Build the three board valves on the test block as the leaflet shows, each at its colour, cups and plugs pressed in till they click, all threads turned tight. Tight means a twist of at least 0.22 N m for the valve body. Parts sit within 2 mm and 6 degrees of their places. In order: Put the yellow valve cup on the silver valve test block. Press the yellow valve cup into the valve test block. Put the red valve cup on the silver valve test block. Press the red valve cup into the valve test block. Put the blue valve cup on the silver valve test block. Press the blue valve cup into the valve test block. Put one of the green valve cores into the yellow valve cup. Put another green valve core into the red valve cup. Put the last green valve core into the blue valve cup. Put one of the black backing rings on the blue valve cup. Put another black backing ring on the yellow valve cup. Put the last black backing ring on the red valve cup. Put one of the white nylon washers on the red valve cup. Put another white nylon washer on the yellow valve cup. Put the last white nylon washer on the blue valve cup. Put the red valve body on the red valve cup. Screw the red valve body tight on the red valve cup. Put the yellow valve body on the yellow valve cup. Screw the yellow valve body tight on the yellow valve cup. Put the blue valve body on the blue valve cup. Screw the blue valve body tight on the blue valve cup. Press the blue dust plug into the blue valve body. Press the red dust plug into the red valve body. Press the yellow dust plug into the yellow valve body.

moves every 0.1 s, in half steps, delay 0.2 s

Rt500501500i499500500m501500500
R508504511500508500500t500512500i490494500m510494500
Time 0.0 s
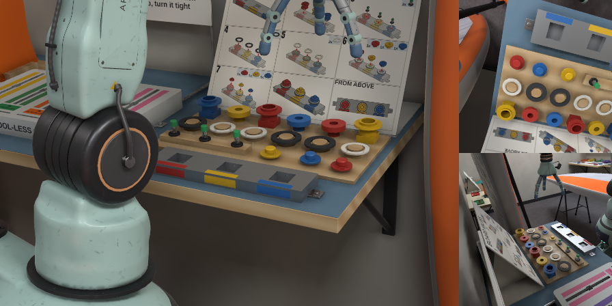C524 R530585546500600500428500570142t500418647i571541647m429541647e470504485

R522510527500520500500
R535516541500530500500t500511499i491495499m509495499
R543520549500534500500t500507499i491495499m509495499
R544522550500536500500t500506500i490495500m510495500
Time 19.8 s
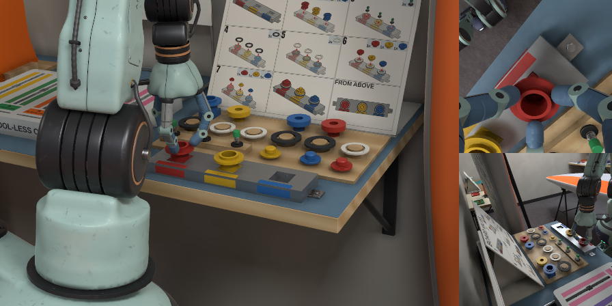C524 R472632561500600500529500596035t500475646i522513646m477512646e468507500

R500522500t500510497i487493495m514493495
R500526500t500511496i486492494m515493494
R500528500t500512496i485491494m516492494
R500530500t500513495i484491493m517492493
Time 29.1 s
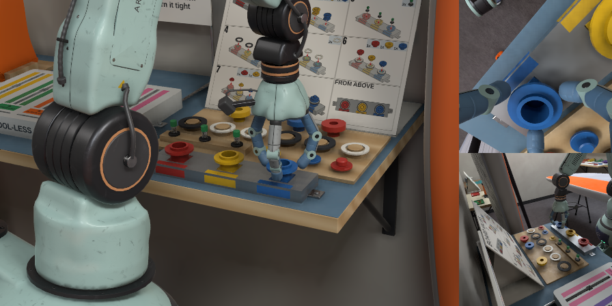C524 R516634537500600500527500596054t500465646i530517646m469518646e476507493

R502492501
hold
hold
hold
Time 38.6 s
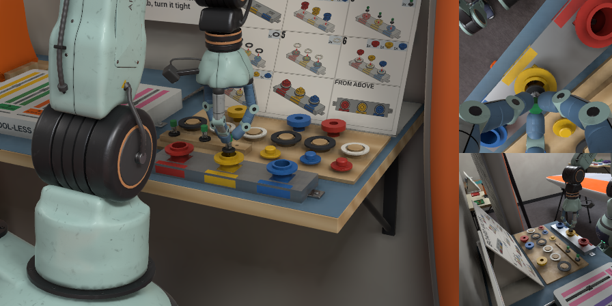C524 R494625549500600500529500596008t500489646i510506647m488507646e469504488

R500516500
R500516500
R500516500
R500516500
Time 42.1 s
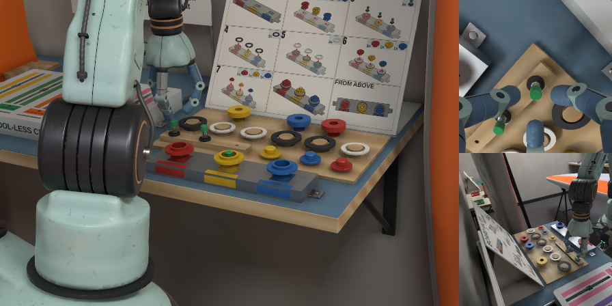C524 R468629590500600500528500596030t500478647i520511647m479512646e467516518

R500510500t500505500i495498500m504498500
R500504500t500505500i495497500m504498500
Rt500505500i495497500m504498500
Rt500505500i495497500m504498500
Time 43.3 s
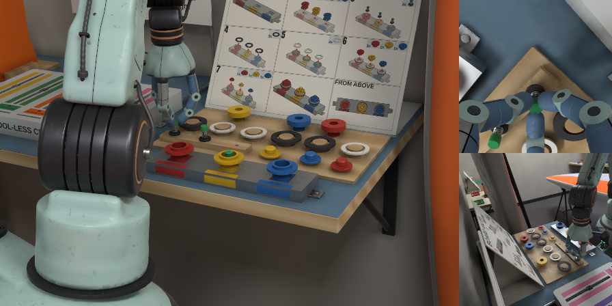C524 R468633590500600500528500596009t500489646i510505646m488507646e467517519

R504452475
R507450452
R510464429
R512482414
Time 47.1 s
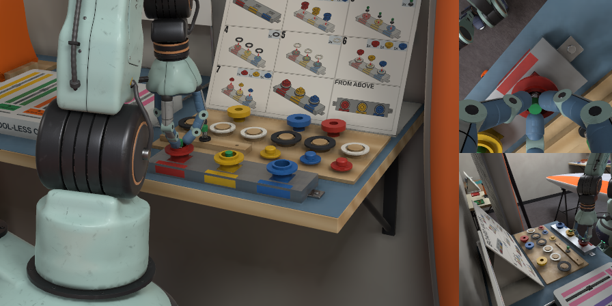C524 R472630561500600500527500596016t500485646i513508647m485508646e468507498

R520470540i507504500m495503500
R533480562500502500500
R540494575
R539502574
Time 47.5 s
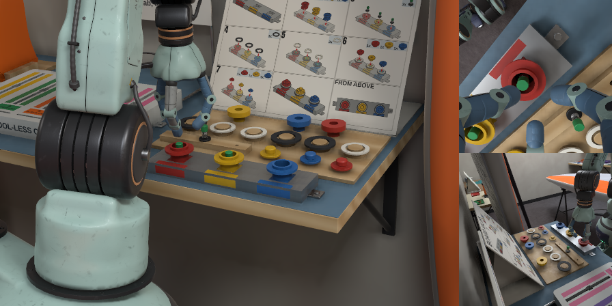C524 R476625569500600500527500596035t500475646i522512647m478513646e468508500

R529510558
R518516536
R510512516
R504504505
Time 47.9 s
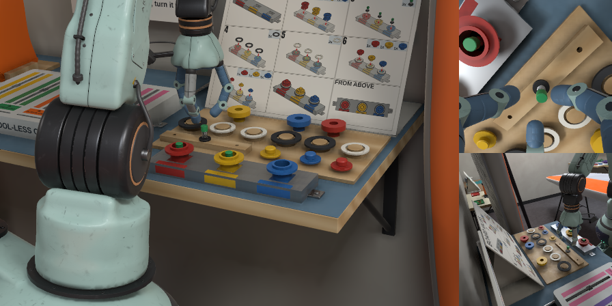C524 R482627581499600500528500596035t500475646i522513647m478512646e471513511

R500500500
hold
hold
hold
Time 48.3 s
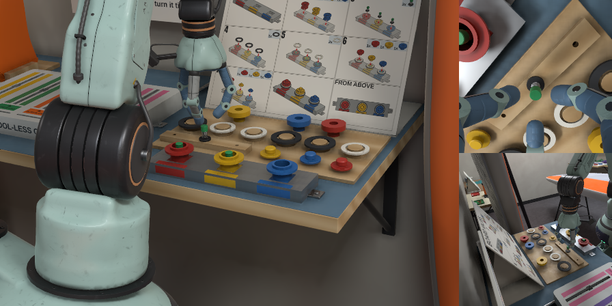C524 R483627582500600500528500596035t500475646i522513647m478512646e471513511

hold
R500512500t500504500i496498500m504498500
R500524500
R502526501t500504500i496497500
R500518500500502500500t500504500i496497500m504498500
R500510500t500504500i496497500m504498500
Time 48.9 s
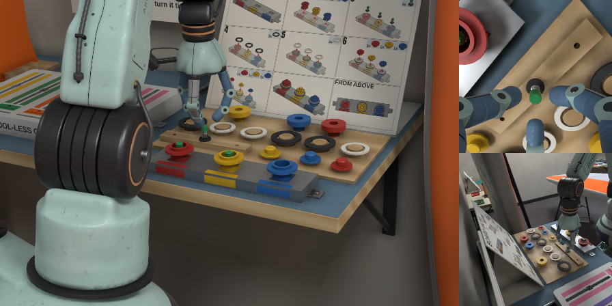C524 R483631582500600500528500596027t500479646i518511647m481511646e472514514

Rt500504500i495498500
Rt500504500i495498500m504498500
Rt500504501i495498500m504498501
Rt500504501i495497500
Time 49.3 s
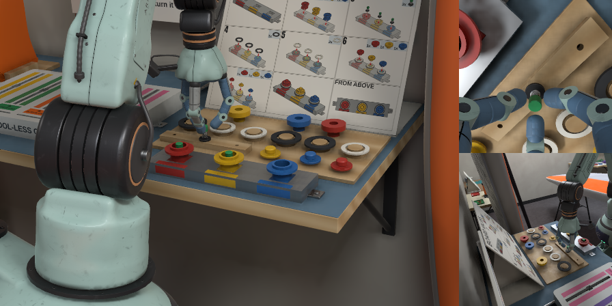C524 R483633582500600500529500596018t500483646i514508647m485509646e472515514

Rt500504500i495497500m504497500
Rt500504500i497498500m505497500
Rt500502499i498498499m502499499
Rt500505497i493496496m506497496
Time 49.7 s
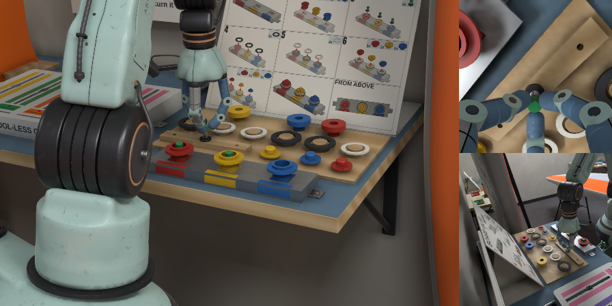C524 R483633582500600500529500596010t500487648i510506648m488507648e472515514

R500498500t500508495i489493493m510494493
R501480498t500508496i491494494m509495495
R504460493t500507497
R518450473i492495495
R536452451
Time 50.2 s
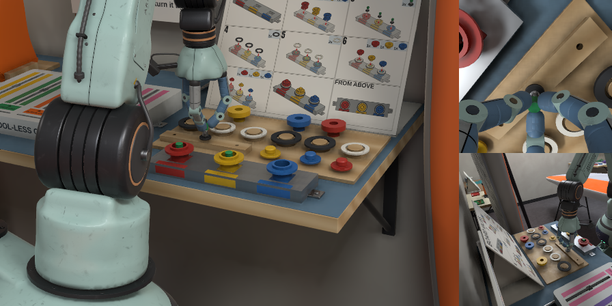C524 R483630582500600500529500596009t500487647i509506647m489506647e472513511

R550466433
R557484424
R561494421
R562498419t500508496i490494494m509494495
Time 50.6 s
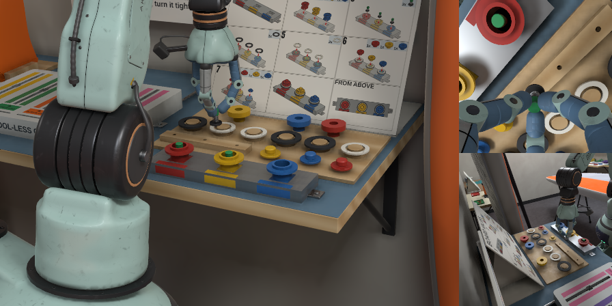C524 R491621570500600501529499596009t500487647i510506647m489506647e472508499

R560500418t500509495i489493493m510494494
R560502418i488493493m511494494
R558504422t500509496
R554504429
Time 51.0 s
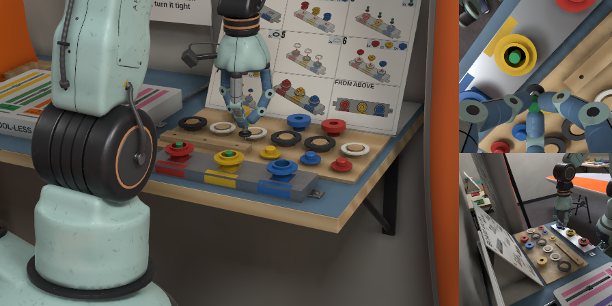C524 R505621552499600501529499596008t500488646i509506646m489506646e471505490

R542508445
R528512463
R514508482t500508496i491493494m509494495
Rt500507497i492494496m508495496
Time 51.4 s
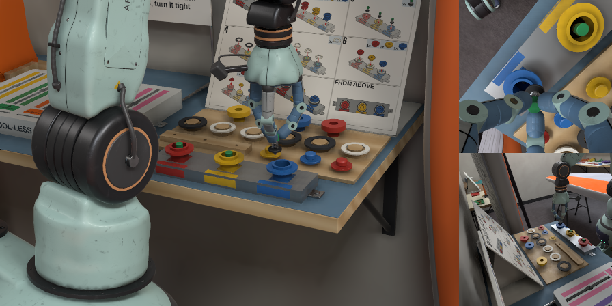C524 R516622538499600501529500596008t500488647i509506647m489506646e471504487

hold
hold
hold
hold
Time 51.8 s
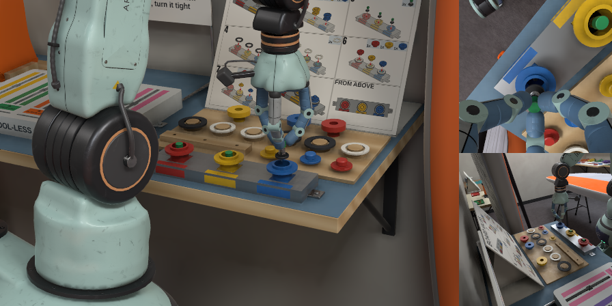C524 R516623537500600500529500596009t500487647i510506647m489506647e471504487

hold
R500504500
R500510500
R500512500
R500512500
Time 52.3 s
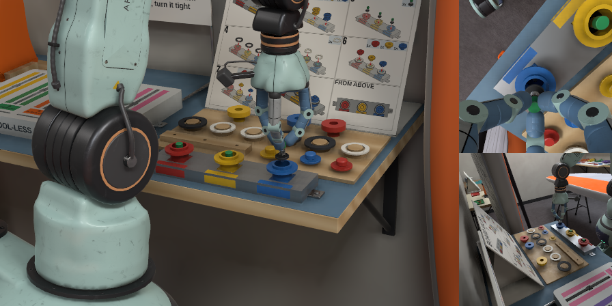C524 R516624537500600500529500596009t500487647i510506647m489506647e471504487

R500512500
R500514500
R500516500
R500516500
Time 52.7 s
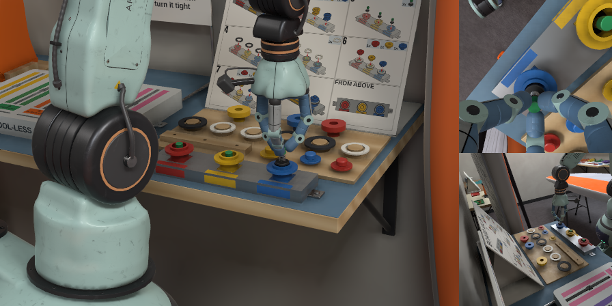C524 R516626537500600500529500596009t500487647i510506647m489506647e473505489

R500516500
R500516500
R500512500
R500506500
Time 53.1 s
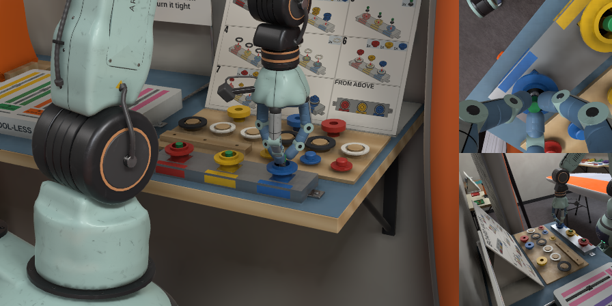C524 R516630537500600500529500596009t500487647i510506647m489506647e475506491

hold
hold
Rt500503498i496497497m504498498
R500502500500498500500t500499500i499500500m501500500
Rt500498500i502501500m498501500
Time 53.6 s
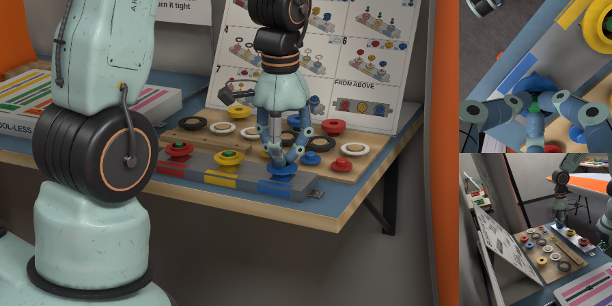C524 R516631537500600500529500596009t500487647i510506647m489507647e475506491

R499498502t500496500i504502500m496502500
R502484505500502500500t500489500i511506500m491505500
R509472513500506500500t500478500i522513499m480511499
R521474538500510500500t500470500i528516500m473515500
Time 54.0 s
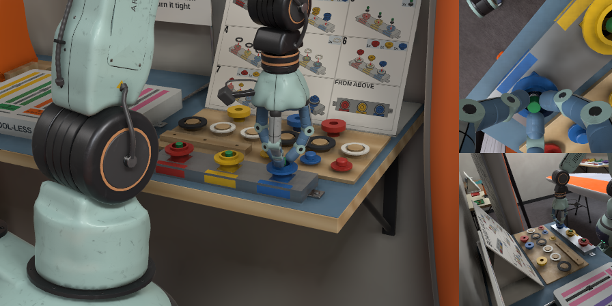C524 R517629538500600500528500596018t500482647i514508647m485509647e474506490

R535484563500514500500m479512500
R545494579500518500500t500488500i512507500
R547498584500520500500
R547502584501518498500
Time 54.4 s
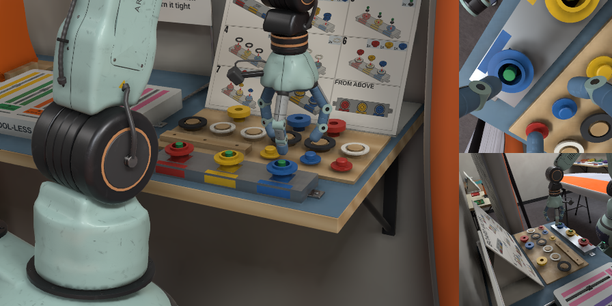C524 R523625549500600500538500592076t500454647i539523647m461522647e479509496

R546506582501518498500
R542520576501518498500
R535532563502516501500
R523538543503512499500
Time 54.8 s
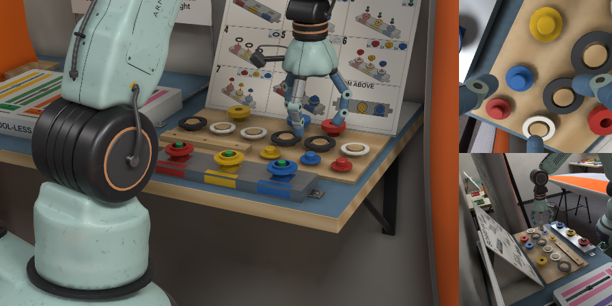C524 R534628569500600499552501585078t500453647i540524647m459523647e488517509

R511536519501506498500
R504522506501502498500
hold
hold
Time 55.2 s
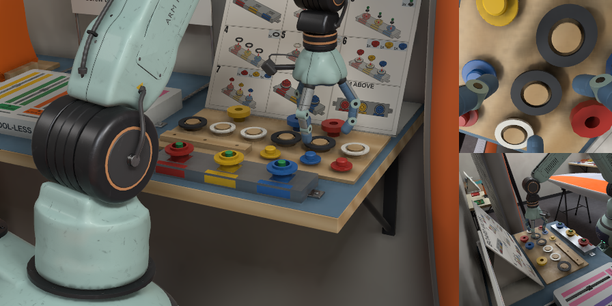C524 R536634573500600500556500583078t500453647i540524647m459523647e492523515

hold
R501514498t500505500i496497500m504498500
R501526498
R501526498t500506500i496497500m504498500
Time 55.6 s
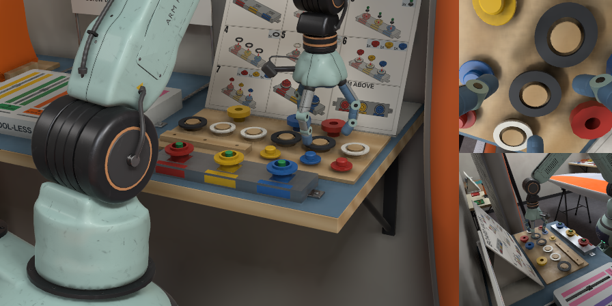C524 R536636573500600500556500583077t500454647i540523647m460523647e492523515

R500520500t500506500i495497500m505498500
R500512500t500506500i495497500m505498500
Rt500506500i495497500m505497500
Rt500506500i495497500m505497500
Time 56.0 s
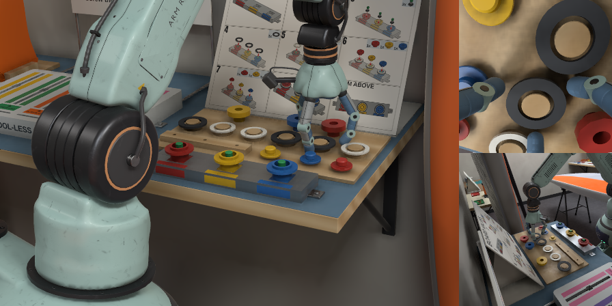C524 R536640573500600500556500583063t500462647i534520647m465520647e493525517

R500500500t500506500i495497500m505497500
Rt500506500i495497500m505497500
Rt500503499i496498499m503498499
Rt500506497i492496497m507495497
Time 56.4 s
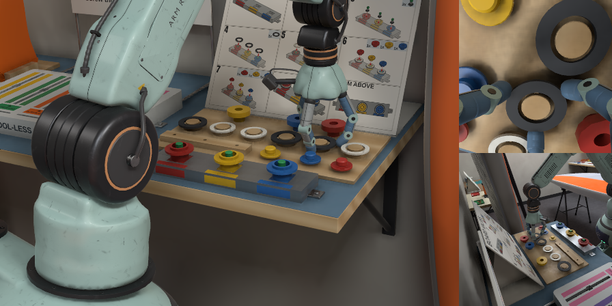C524 R536640573500600500556500583053t500467648i531517648m469518647e493525517

Rt500509497i488493496m511493496
Rt500510497i488493496m512493496
R500496500
R500480500
R496462494i488493496
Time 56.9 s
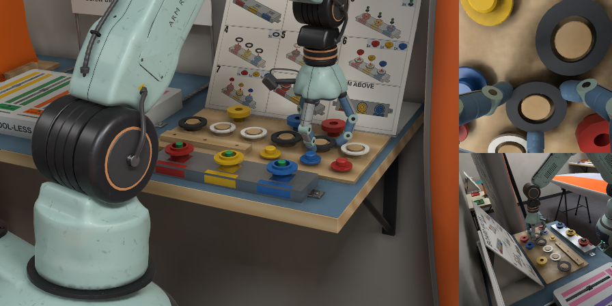C524 R536639573500600500556500583052t500468647i529517647m470518646e493525517

R487448478
R475442456
R464456434
R457478422
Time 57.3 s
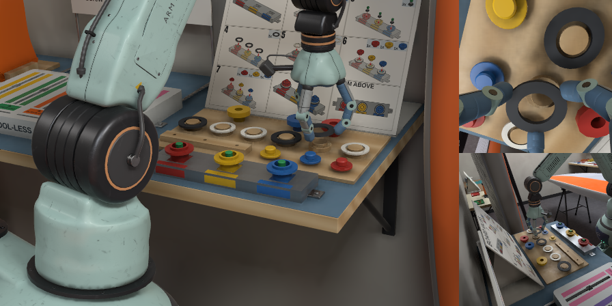C524 R533628566501600500555499583052t500468647i529517647m470518646e488518510

R453492416
R453498416
R454504418
R460508425
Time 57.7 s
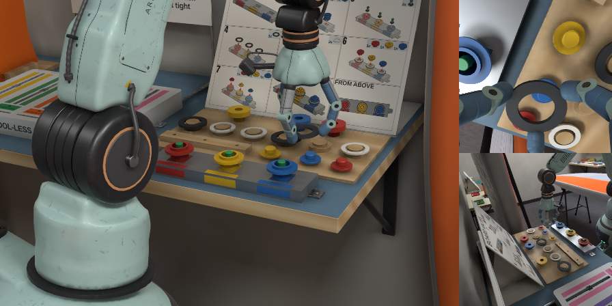C524 R522627548501600501556499583052t500468647i529517647m470518646e479509497

R470514444
R480518465
R490514484
hold
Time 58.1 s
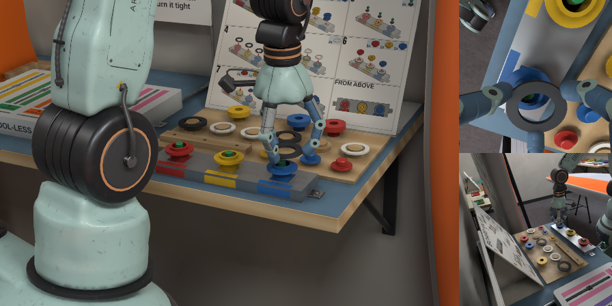C524 R517630537500600500556500583052t500468647i529517647m470518646e474506490

R500500500
hold
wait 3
R498506499
R498510499
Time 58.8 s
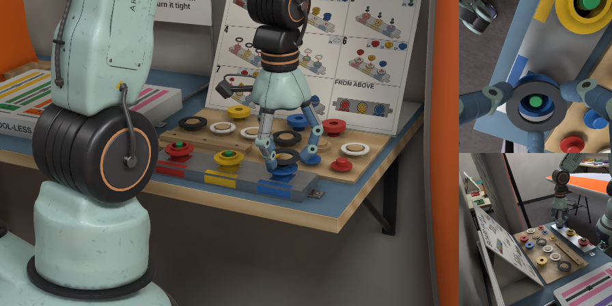C524 R517630537500600500555500583052t500468647i529517647m470518646e474506490

R498510499
R500508500
R500508500
R500506500
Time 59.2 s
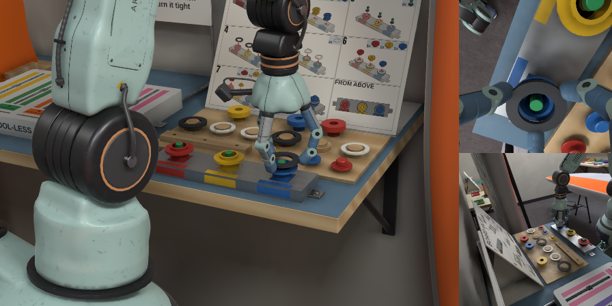C524 R516632537500600500555500583052t500468647i529517647m470518646e475506491

R500506500
R500506500
R500506500
hold
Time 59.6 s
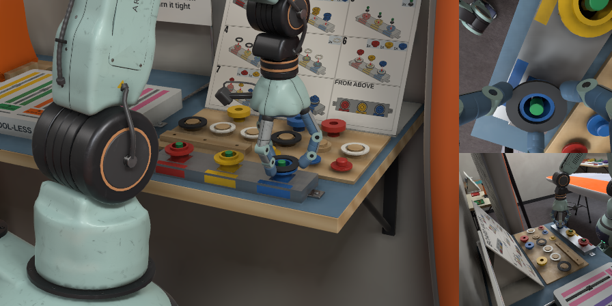C524 R516633537500600500555500583052t500468647i529517647m470518646e476507492

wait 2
Rt500504499i494497499m506497499
R500500500500498500500t500501500i499500500m501500500
Rt500498500i502501500m498501500
R500498500t500496500i503502500m496502500
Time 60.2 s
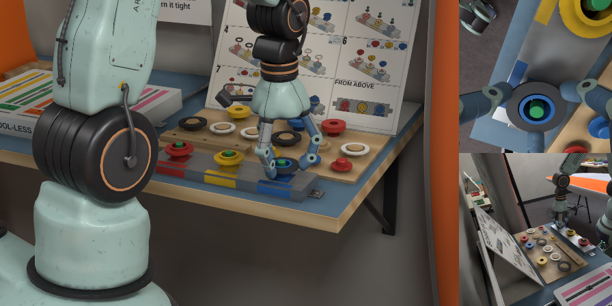C524 R516634537500600500555500583052t500468647i530517647m470518647e476507492

R500480500t500488500i509505500m491505500
R501462507500502500500t500486500i510506500m489506500
R504462540500504500500t500490500m494503500
R510474577500506500500i504502500
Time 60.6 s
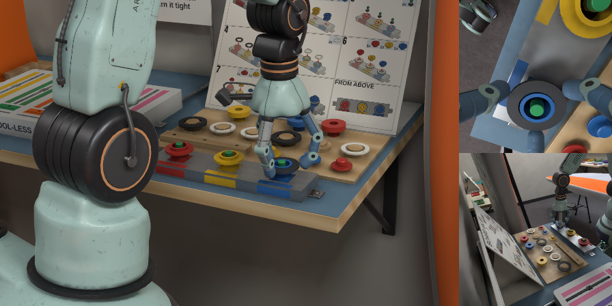C524 R516631537500600500555500584066t500460647i535520647m464521647e474506490

R513488597499506502500
R513496603500506500500
R513500603502506501500
R513504603502506501500
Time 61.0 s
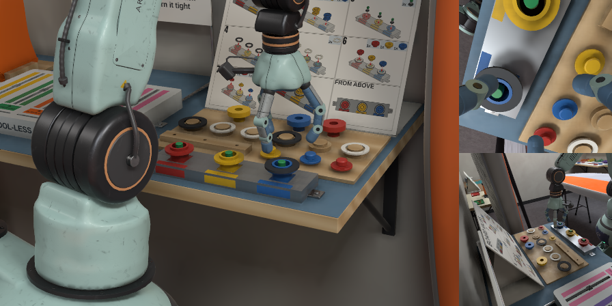C524 R518626554500600499558501581078t500453647i541524647m459524647e479510499

R513516599
R510528586501504498500
R508536556503504499500
R503536529503504499500
